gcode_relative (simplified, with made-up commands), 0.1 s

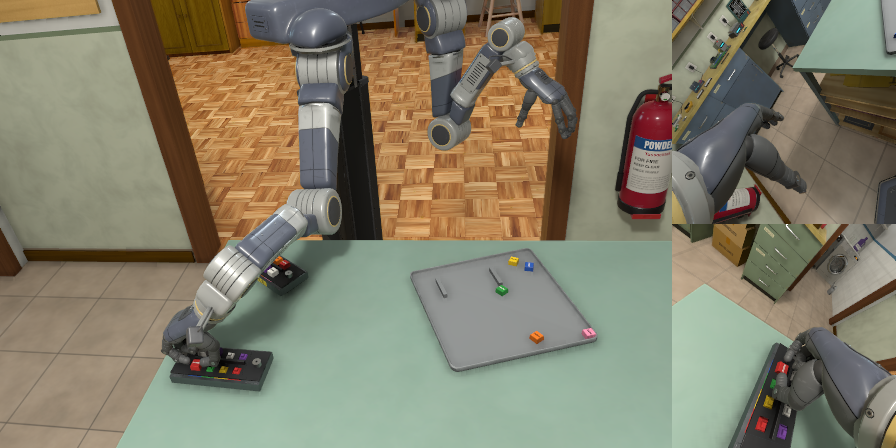R 203 -730 29, 0 1 -100, -87 -49 0, 9, tips 17 29 107, 18 64 108, 7 43 73, -10 41 64, -21 39 59. L 371 200 138, 0 0 -100, -100 0 0, 96, tips 15 12 123, 21 -106 124, 4 -106 125, -13 -107 122, -28 -104 102. Base. Camera 940 -1014 775, -62 56 -55, 72 68 -12

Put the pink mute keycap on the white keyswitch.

T1 G91 G1 X0.1 Y1.4 Z4.0 A0.0 B0.0 C0.0 S9.3
T1 M100 (ring) 0.0 -0.9 -0.4
